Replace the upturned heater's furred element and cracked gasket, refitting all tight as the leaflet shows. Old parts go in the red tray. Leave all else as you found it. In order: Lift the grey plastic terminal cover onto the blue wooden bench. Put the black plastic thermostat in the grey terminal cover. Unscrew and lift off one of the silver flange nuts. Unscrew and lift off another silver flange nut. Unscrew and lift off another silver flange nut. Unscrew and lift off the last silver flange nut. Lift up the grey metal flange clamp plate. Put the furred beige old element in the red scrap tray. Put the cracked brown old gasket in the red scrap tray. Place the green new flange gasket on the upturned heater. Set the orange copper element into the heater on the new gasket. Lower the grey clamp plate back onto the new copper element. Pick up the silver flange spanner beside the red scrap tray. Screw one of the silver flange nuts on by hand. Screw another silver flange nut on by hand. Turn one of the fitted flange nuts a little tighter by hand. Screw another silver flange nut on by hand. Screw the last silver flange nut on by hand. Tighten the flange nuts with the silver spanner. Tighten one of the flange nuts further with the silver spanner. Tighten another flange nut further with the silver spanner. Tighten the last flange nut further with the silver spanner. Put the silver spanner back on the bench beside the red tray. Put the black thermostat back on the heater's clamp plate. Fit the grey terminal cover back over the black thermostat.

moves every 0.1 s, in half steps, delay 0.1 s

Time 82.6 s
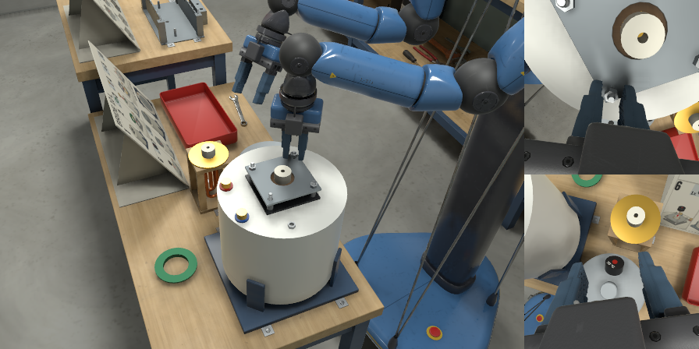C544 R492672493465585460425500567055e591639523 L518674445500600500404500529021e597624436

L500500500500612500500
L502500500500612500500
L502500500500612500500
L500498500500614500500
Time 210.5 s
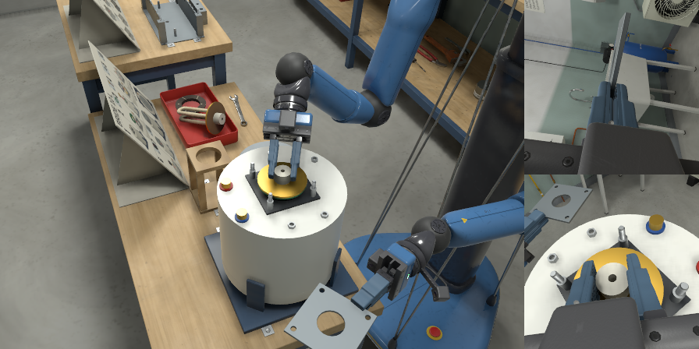C544 R511673426489550414401500512032e571692511 L543694369428500430501600500005e661692437

R500498502500500500500
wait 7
R500498502500500500516
hold
hold
hold
hold
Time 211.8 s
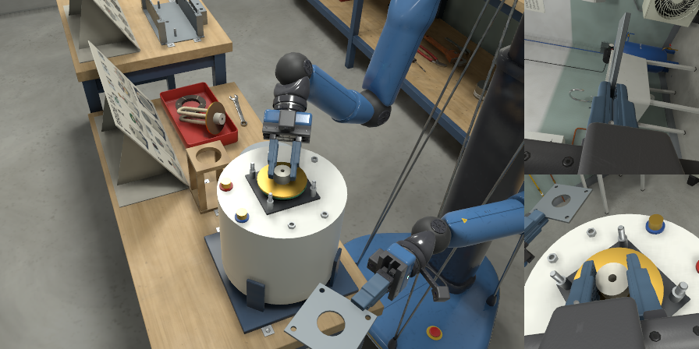C544 R511673427489550414401500512033e571691511 L543694369428500430501600500005e661692437

R502500500
R502500502
R504488516
R505472534502500500484
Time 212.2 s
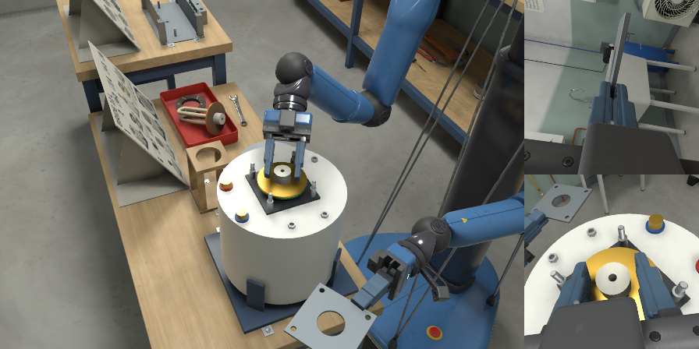C544 R511672427489550414401500512048e571692511 L543694369428500430501600500005e661692437

R499474544
R491486546502498502500
R475502563508496502500
R460514583518496502500
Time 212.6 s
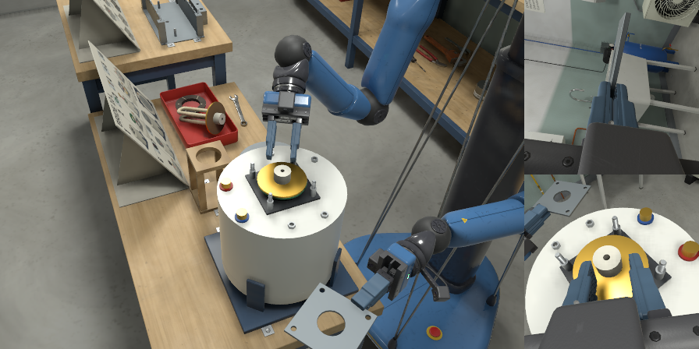C544 R510668437490552415401499511032e570691513 L543694369428500430501600500005e661692437

R452522597522496504500
R450528605520496504500
R456532609516498504500
R462538611512500506500
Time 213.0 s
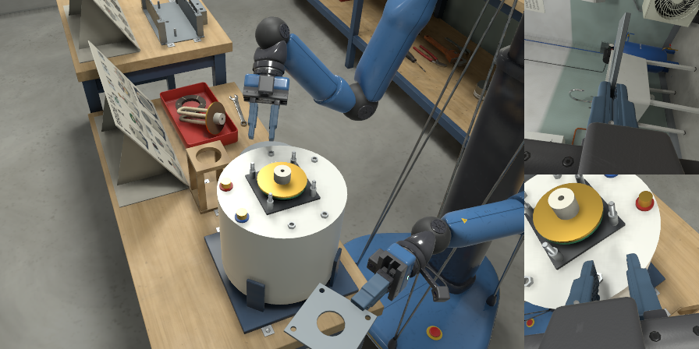C544 R500673459490563423400495508032e563690516 L543694369428500430501600500005e661692437

R468542611508504508500
R472544609506506510500
R474546611514504514500
R474550613524504515500
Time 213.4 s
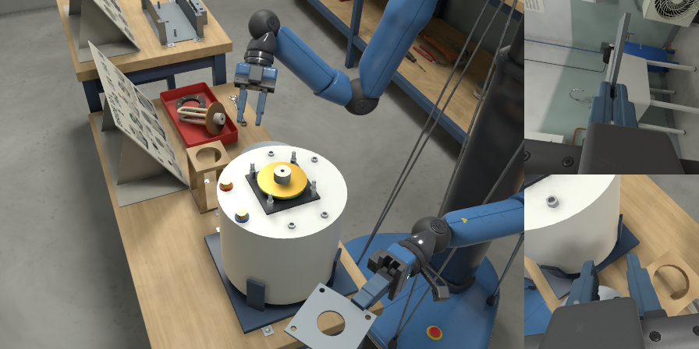C544 R493683484484567427401488510032e565691523 L543694369428500430501600500005e661692437

R477552615528504517500
R478554614530504517500
R478554614532502513500
R481554614536500511500
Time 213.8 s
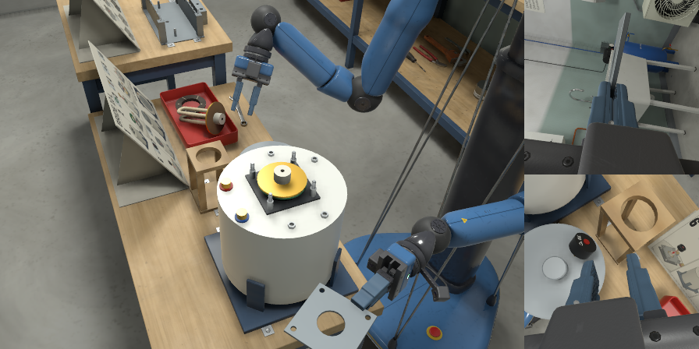C544 R487694509474578443404474509032e568692527 L543694369428500430501600500005e661692437

R485554616536498505500
R487554616536494499500
R487554616536492495500
R488556614534492491500
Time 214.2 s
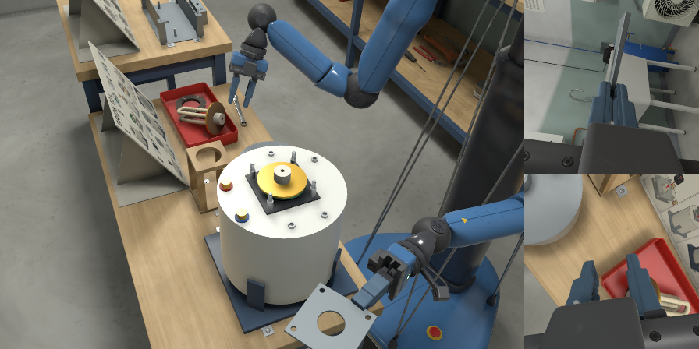C544 R484706534473589464404471498032e567691530 L543694369428500430501600500005e661692437

R490554614530490485500
R492554614526488481500
R492554614522488482500
R492552614522490484500
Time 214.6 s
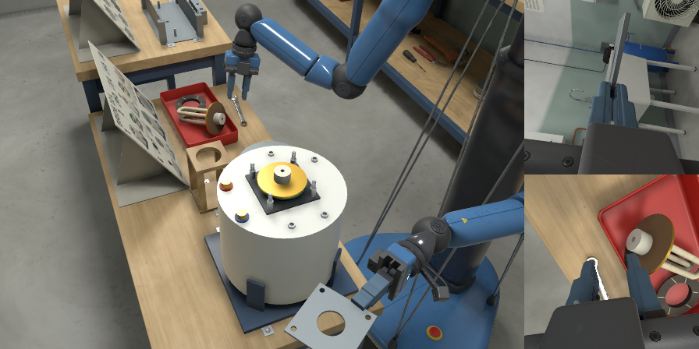C544 R482718559487597481403483485032e559688537 L543694369428500430501600500005e661692437

R490550612520490486500
R490550610518490486500
R490548606518492490500
R490542596518494496500
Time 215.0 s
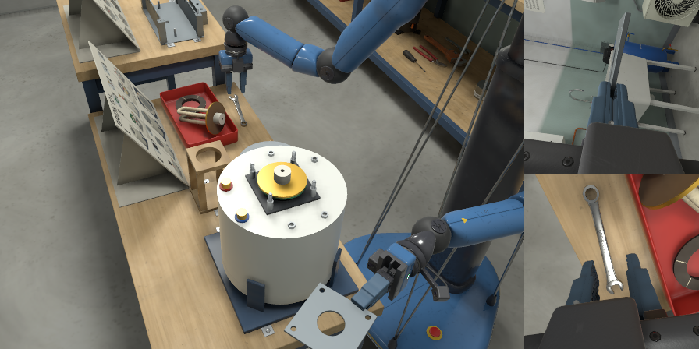C544 R480730584499600493403497476032e550682546 L543694369428500430501600500005e661692437

R493526562514496498500
R499508524
hold
R500500498
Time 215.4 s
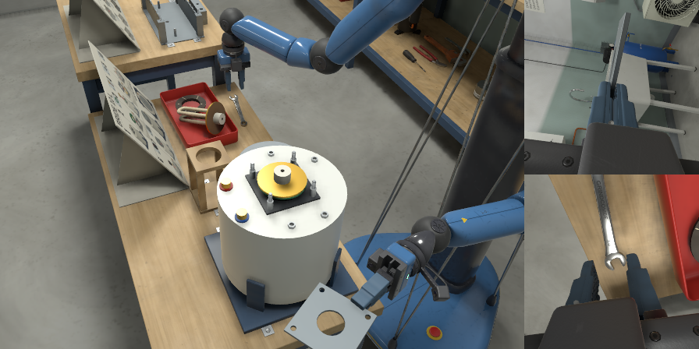C544 R479734595501600500403501474032e545678551 L543694369428500430501600500005e661692437

hold
hold
R500502500
R500502500
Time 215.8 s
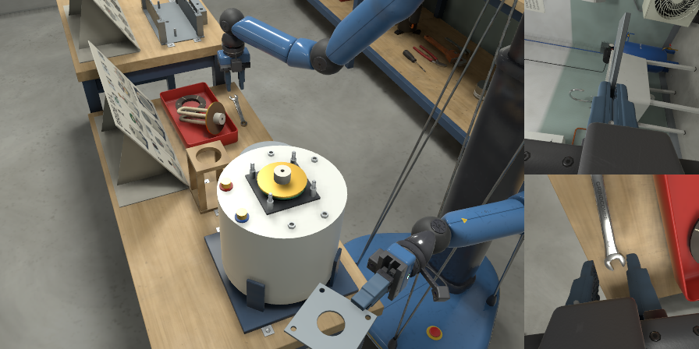C544 R479735595501600500403501474032e546678551 L543694369428500430501600500005e661692437

R500502500
hold
hold
R506512482500500500496
R511526466
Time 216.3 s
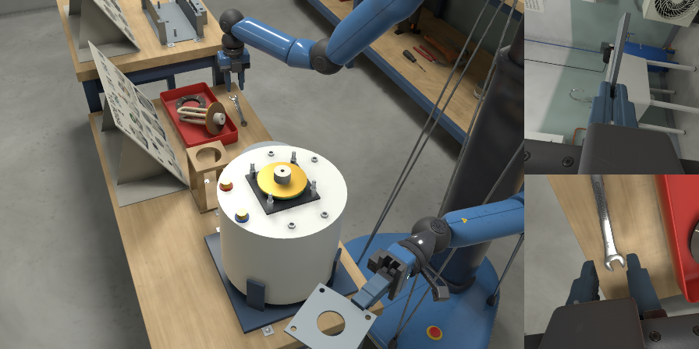C544 R479735594501600500404501474032e545678551 L543694369428500430501600500005e661692437

R511536466
R507540476
R506542486
R502538496
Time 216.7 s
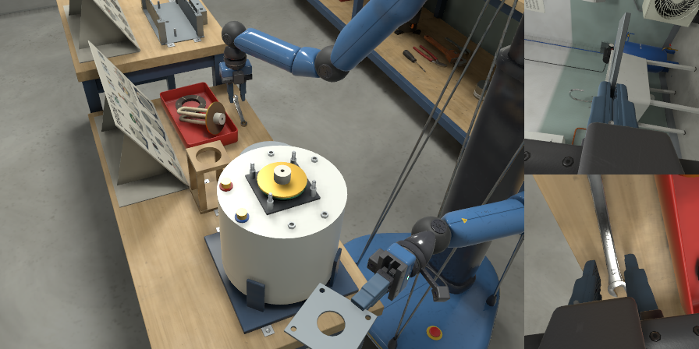C544 R481742588501600500404501474028e549681547 L543694369428500430501600500005e661692437

R500524502
R500510502
hold
hold
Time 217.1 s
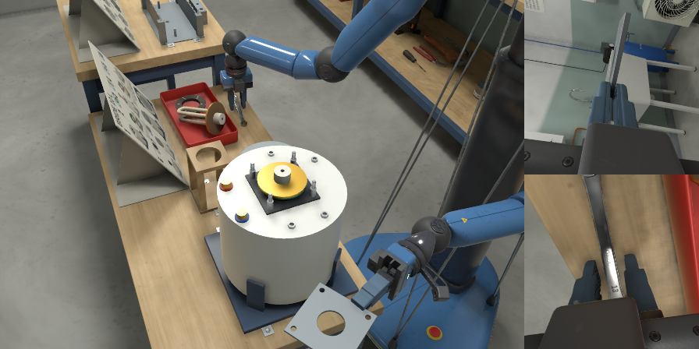C544 R481748587501600500404501474028e549681546 L543694369428500430501600500005e661692437

hold
R502504500500502500472
hold
hold
hold
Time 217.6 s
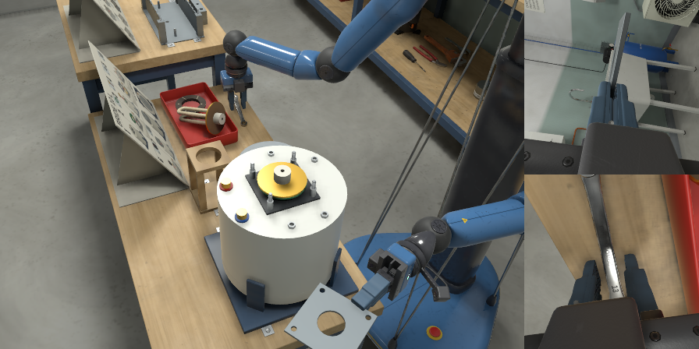C544 R481748587500600500403500474028e549681546 L543694369428500430501600500005e661692437

hold
hold
hold
hold
hold
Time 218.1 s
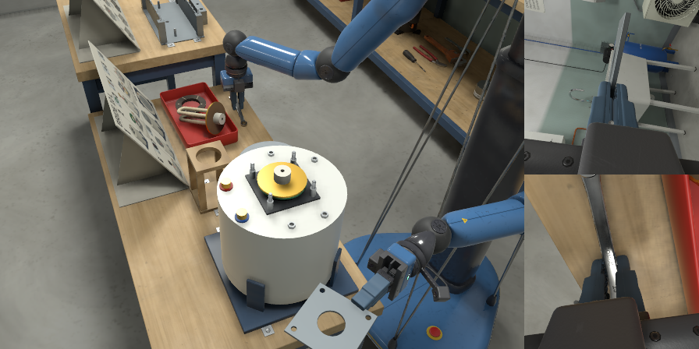C544 R481748587500600500403500475013e549681546 L543694369428500430501600500005e661692437

hold
R500500500 L500492502
R500494500e500490500 L500486502e500490500
R500482500e500478500 L500476500e500478500
R500468502e500468500 L500466500e498468500
R502460502e500462500 L502458500e500462500
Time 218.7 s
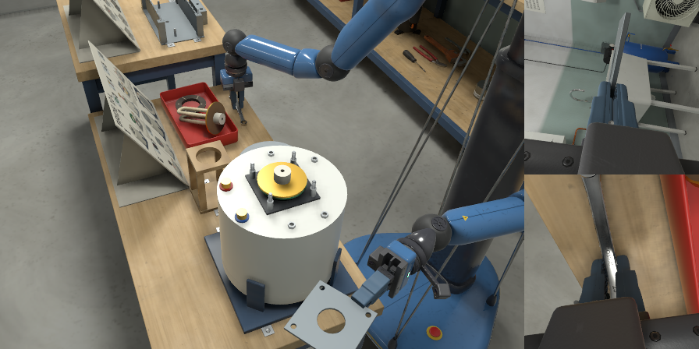C544 R481746587501600500403501475013e549679546 L543692369428500430501600500005e661690437

R502450500e500460500 L502450500e500458500
R500444500e502460500 L500442500e500460500
R500452500e500460500 L500446500e500460500
R500460500e500460500 L500454500e500460500
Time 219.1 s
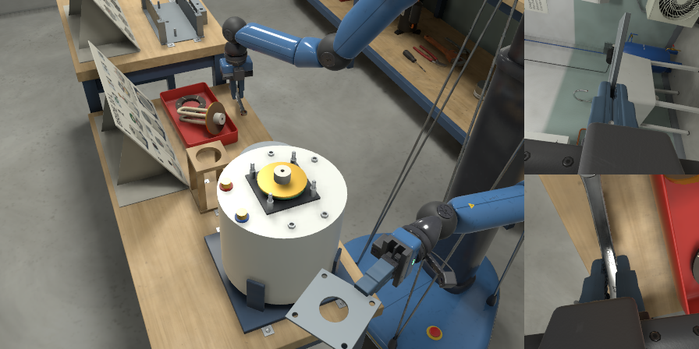C544 R481736587500600500403501475013e549671546 L543682369428500430501600500005e661681437

R500460500e500460500 L502458500e500460500
R500462502e500460500 L502458500e500460500
R502460502e500460500 L502456500e500460500
R502458500e500460500 L500456500e498460500
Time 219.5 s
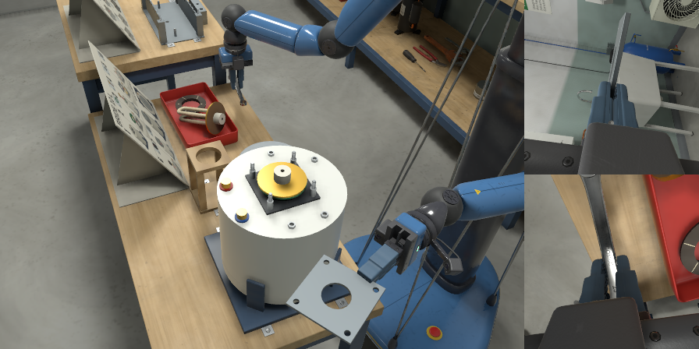C544 R481727587500600500403501475013e549662546 L543673369428500430501600500005e661672437

R500460500e500460500 L500456500e498460500
R500460500e500460500 L500456500e500460500
R500460500e500460500 L502458500e500460500
R500460500e500460500 L502456500e500460500
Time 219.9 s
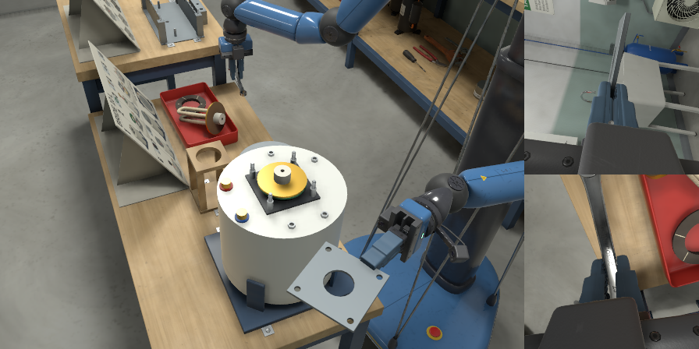C544 R481718587500600500403501475013e549653546 L543664369428500430501600500005e661664437

R502458500e500460500 L502456500e500460500
R502458502e500460500 L500454500e498460500
R502462502e500460500 L500458500e498460500
R500458500e500460500 L500454500e500460500
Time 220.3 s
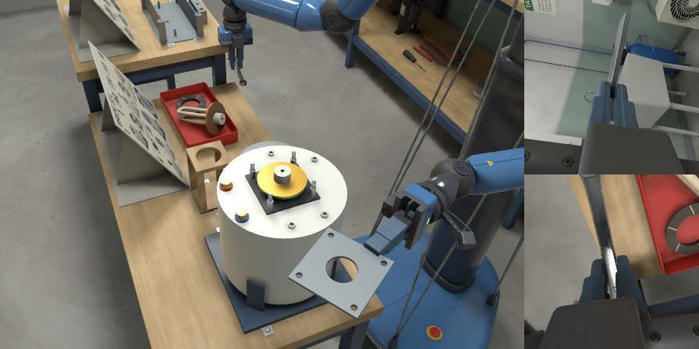C544 R481709587500600500403501475013e549644546 L543655369428500430501600500005e661654437

R500458500e500460500 L502454500e500460500
R500460500e500460500 L502456500e500460500
R500460500e500460500 L502458500e500460500
R500462500e500460500 L500460500e498460500
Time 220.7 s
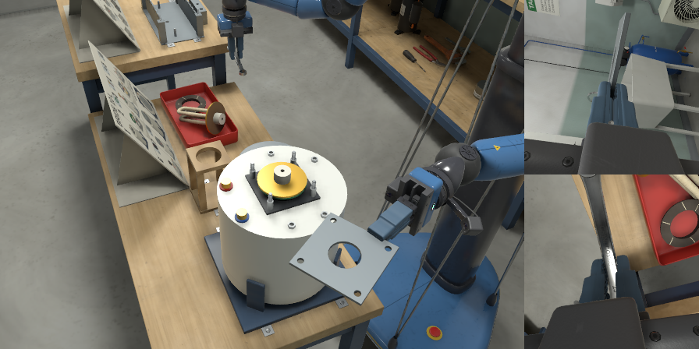C544 R481700587501600500403501475013e549635546 L543646369428500430501600500005e661646437

R502472502e500460500 L500468500e498460500
R502482502e500472502 L500478500e500474500
hold
hold
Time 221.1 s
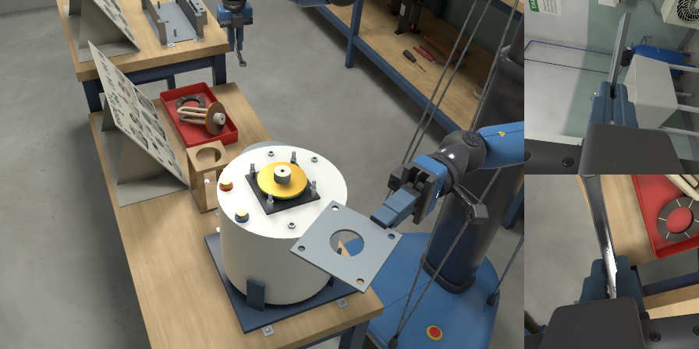C544 R481694587500600500403501475013e549626546 L543640369428500430500600500005e661638437

hold
hold
L491510538500510500500
L480528578502520496500
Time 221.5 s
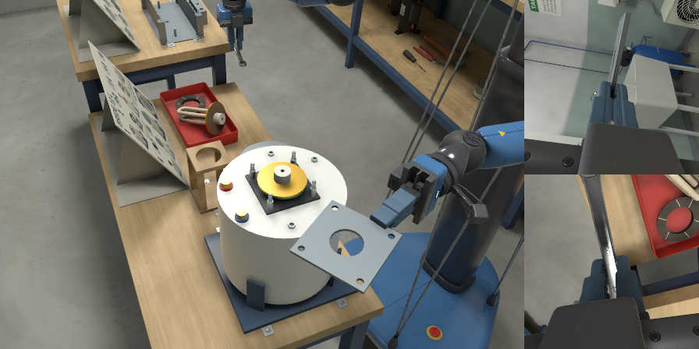C544 R481694587501600500403501475013e549627546 L543640369428500430501600500005e661638437

L474536595502522496500
L472536597502524498500
L472536597502526500500
L472538597500526500500
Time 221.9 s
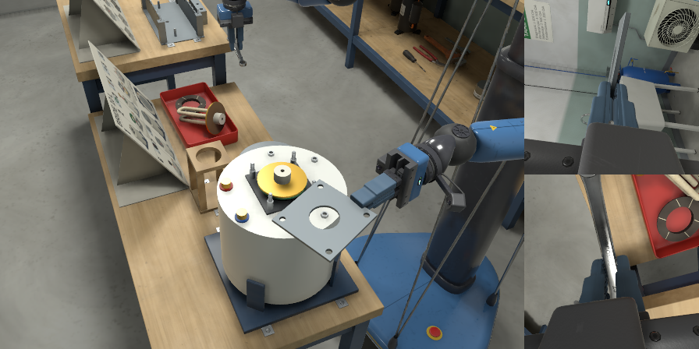C544 R481694587500600500403501475013e549627546 L538648388418505443504600502005e665637434

L472536597500526502500
L472536599500526504500
R500498500 L474536601498526506500
L474534597496526506500
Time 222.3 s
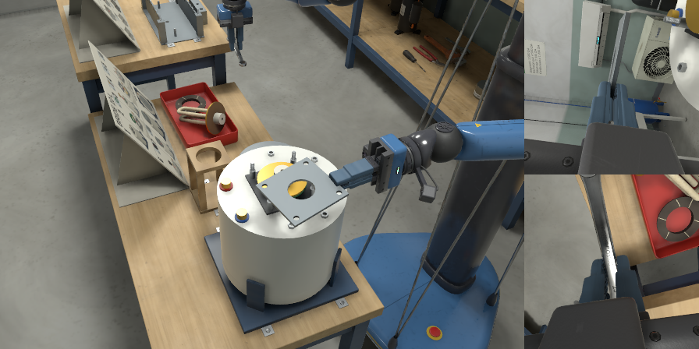C544 R481694587501600500403501475013e549627546 L531657410408505460505600502005e664637431

L478530583498522508500
L483526564498518508500
L489524540
L494524520
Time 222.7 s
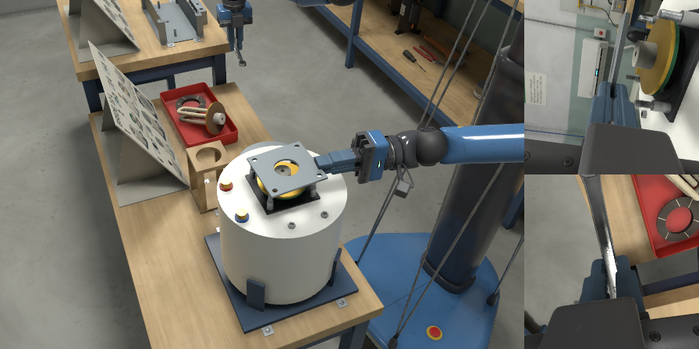C544 R481694587501600500403501475013e549627546 L527665428403500476500600499005e658638429

L498512508
hold
L502496500
hold
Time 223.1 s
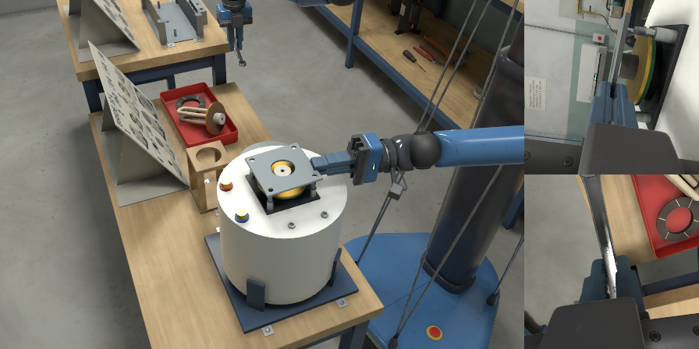C544 R481694587501600500403501475013e549627546 L526668431403500477501600499005e656639429

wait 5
L502498500
L500502500
L500506500
L500506500
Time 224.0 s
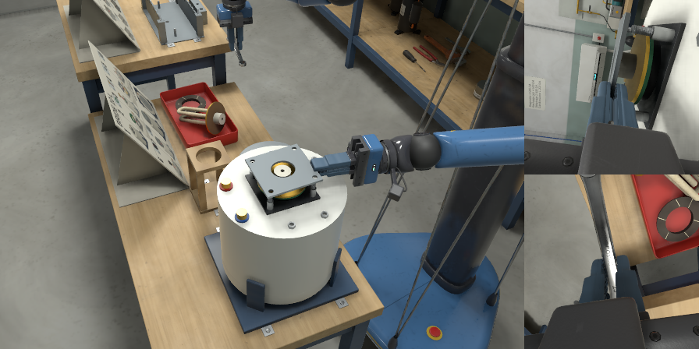C544 R481694587500600500403501475013e549627546 L526669430403500477500600499005e656639429

L500508500
L502506500
L502506500
L502508500
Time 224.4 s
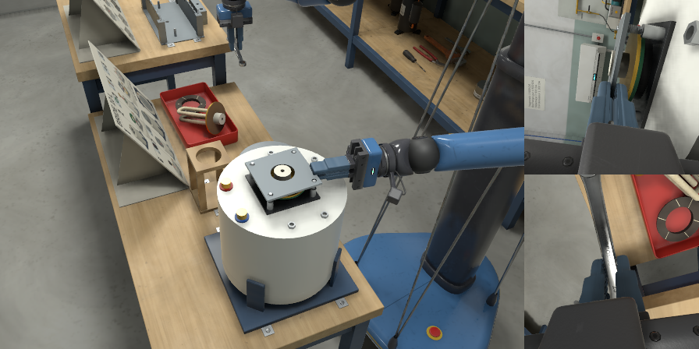C544 R481694587501600500403501475013e549627546 L526672430403500477500600499005e655639429

L500506500
L500506500
L502508500
L502508500
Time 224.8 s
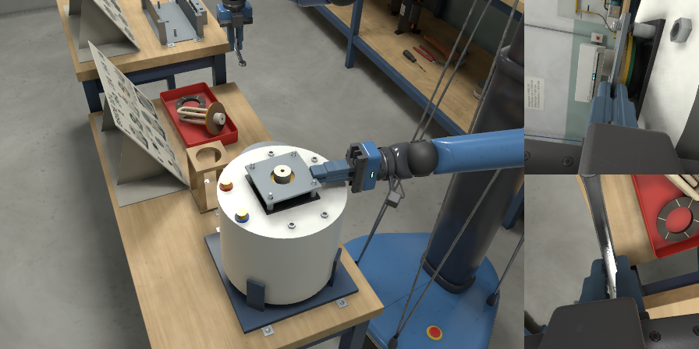C544 R481694587500600500403501475013e549627546 L526674430403500477501600499005e654639430

L500506500
hold
L500500500500500500500
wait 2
L502500500500500498510
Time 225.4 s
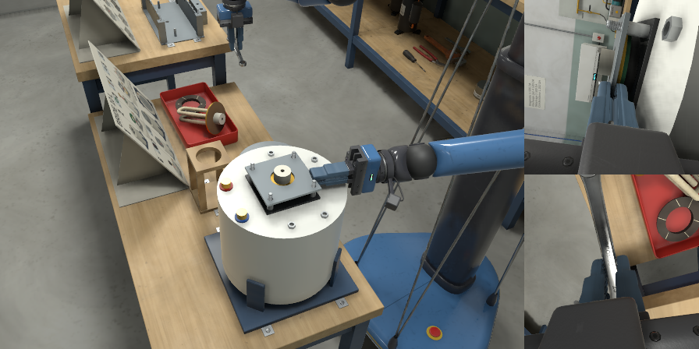C544 R481694587500600500403501475013e549627546 L526675430403499477499600499005e653639430

hold
hold
hold
hold
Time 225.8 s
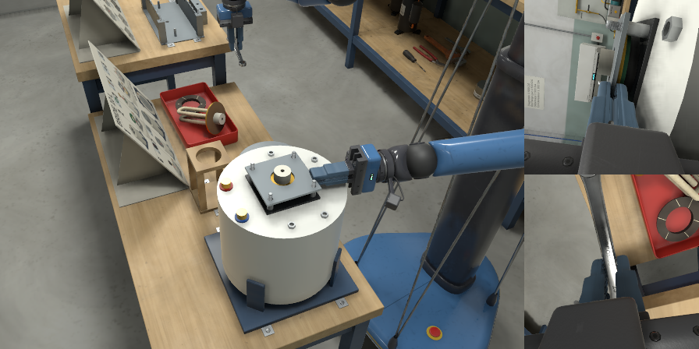C544 R481694587500600500403501475013e549627546 L526675431403500477500600499005e653639430

hold
L510500502
L528498503
L534496497518500498500
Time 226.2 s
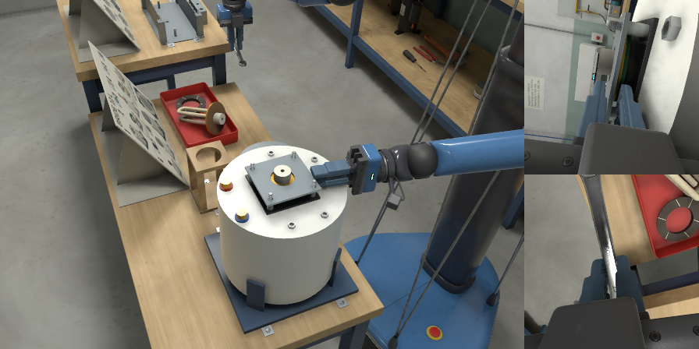C544 R481694587500600500403501475013e549627546 L527675431403500477500600499015e654639430

L526494489550498495500
L518494486568496493500
L512496488568492493500
L506498490566490493500
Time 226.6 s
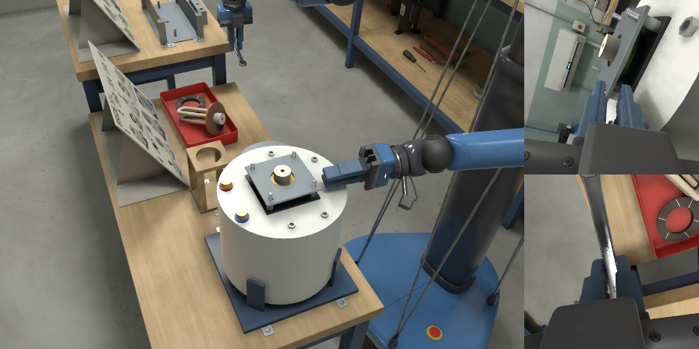C544 R481693587500600500403501475013e549627546 L533674429403511477504595531015e662638428

L506500490566488491500
L508500488566484491500
L510498488566480491500
L510498488568476491511
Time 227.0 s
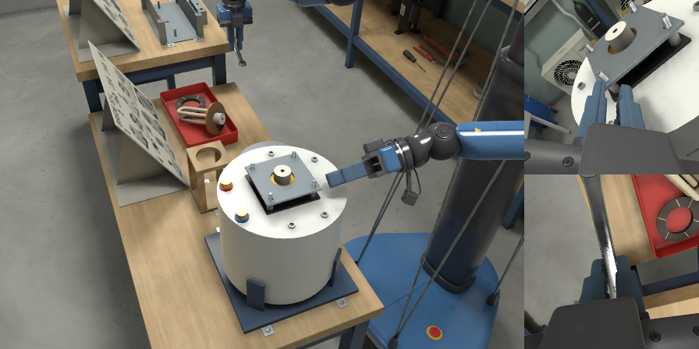C544 R481694587501600500403501475013e549627546 L534674426407529478503568574015e666637428

L512496484580468488500
L512496480590458486500
L510496482594448486500
L508498484592442484500
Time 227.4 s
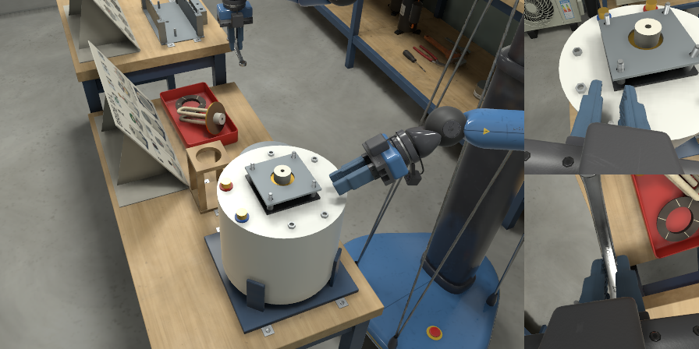C544 R481693587500600500403501475013e549627546 L537673422416550479484514598026e666637430

L508498484586438482500
L506496484580432480500
L502496482576426480500
L498498482570422478500
